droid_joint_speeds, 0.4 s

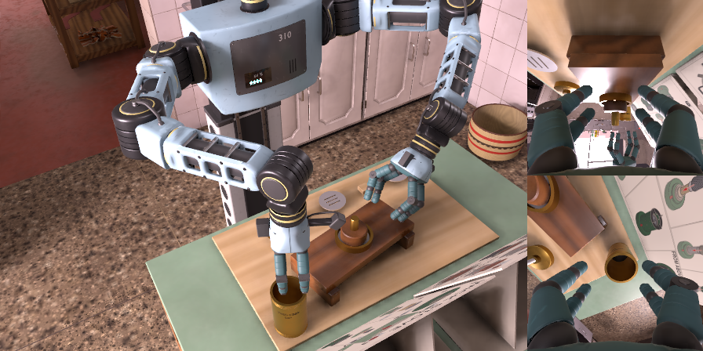R joints 98 33 -94 67 -83 93 -119, 584 -214 175, 0 1 -100, 89 -45 0, 72, tips 18 -44 131, 19 44 131, -19 44 131, -19 -44 131. L joints 99 49 -115 102 -52 35 38, 498 65 106, 12 -70 -71, 99 17 0, 59, tips 19 37 131, 19 -38 131, -19 -37 131, -19 38 131. Torso joints 705. Base. Camera 1071 -458 882, -69 29 -66, 46 89 -8

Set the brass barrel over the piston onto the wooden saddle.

[-0.06, 0.02, -0.01, 0.01, -0.03, -0.06, -0.07, 0.35, 0.000, 0.000, 0.000, 0.000, 0.000, 0.000, 0.000, 0.000, 0.000, 0.000, 0.000, 0.000, 0.00, 0.00, 0.00, 0.01, 0.00, -0.01, 0.00, 0.47, 0.000, 0.000, 0.000, 0.000, 0.000, 0.000, 0.000, 0.000, 0.000, 0.000, 0.000, 0.000, 0.000, 0.000, 0.000, 0.000]
